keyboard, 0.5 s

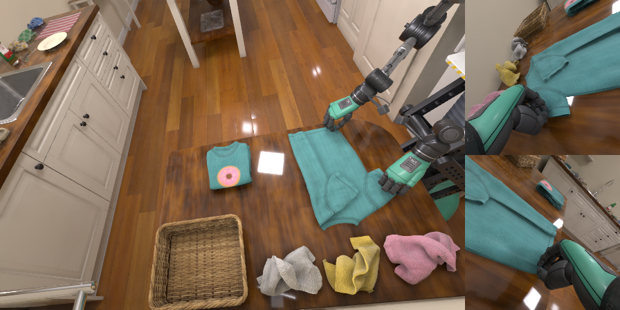R 259 761 583, -1 100 1, -100 -1 -7, 0, tips 15 44 121, 21 58 124, 4 60 124, -12 58 122, -27 60 110. L 361 762 334, 0 100 1, 83 -1 56, 0, tips 16 -45 120, 21 -58 124, 4 -57 123, -12 -58 122, -28 -60 109. Base. Camera 1556, -17 82 55, 98 20 0

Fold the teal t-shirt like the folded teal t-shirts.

R> a3 f2 s1 x1 thumb 2 10 -7 index 0 -8 -3 middle 1 -6 -1 ring 0 -1 0 little 0 -1 0 L> a3 s2 thumb 1 -5 -3 index 0 4 -1 middle 1 3 -1 ring 0 2 0 little 0 2 0
